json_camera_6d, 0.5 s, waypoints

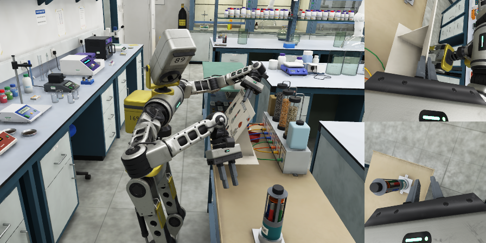R 158 203 1008, 21 97 -7, -89 16 -44, 27. L 331 -109 1600, -41 85 -33, -87 -48 -16, 3. Base. Camera 886, 2 -92 -38
{"right": {"position": [0.158, 0.203, 1.008], "rotation": [0.413, -0.156, -0.897, -0.885, 0.163, -0.436], "gripper": 0.027}, "left": {"position": [0.331, -0.109, 1.600], "rotation": [0.291, -0.218, -0.932, -0.865, -0.475, -0.159], "gripper": 0.003}, "base": [0.000, 0.000, 0.000]}

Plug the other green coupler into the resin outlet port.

{"right": {"position": [0.159, 0.203, 1.008], "rotation": [0.413, -0.156, -0.897, -0.885, 0.162, -0.436], "gripper": 0.027}, "left": {"position": [0.330, -0.110, 1.601], "rotation": [0.294, -0.219, -0.930, -0.863, -0.479, -0.160], "gripper": 0.000}, "base": [0.000, 0.000, -0.018]}
